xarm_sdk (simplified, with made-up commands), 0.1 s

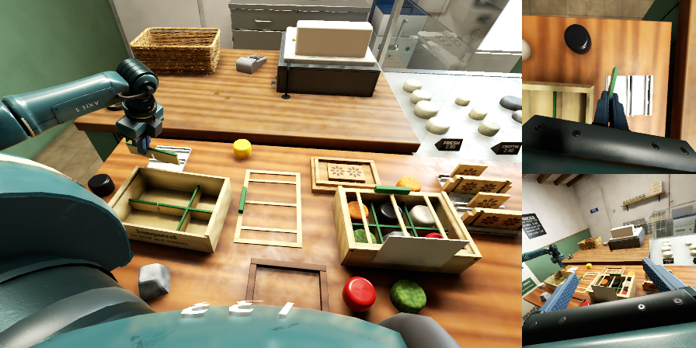R 379 -343 1208, 63 77 -7, 77 -63 -5, 110. L 386 560 970, -6 30 -95, 98 20 0, 4. Base. Head 30 46. Camera 99 40 1399, 60 35 -72, 50 -87 0
right.set_servo_cartesian([379.0, -343.5, 1208.5, -145.4, -85.2, 16.3])
right.set_gripper_position(850)
left.set_servo_cartesian([386.0, 560.1, 969.8, 179.8, -17.9, 101.4])
left.set_gripper_position(30)
base.move(0.0, 0.0, 0.0)
head.move(29.9, 45.9)

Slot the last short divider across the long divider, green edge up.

right.set_servo_cartesian([379.0, -343.5, 1208.4, -145.4, -85.1, 16.3])
left.set_servo_cartesian([371.9, 538.2, 985.7, 180.1, -17.9, 83.2])
left.set_gripper_position(0)
base.move(-0.2, -0.2, 0.0)
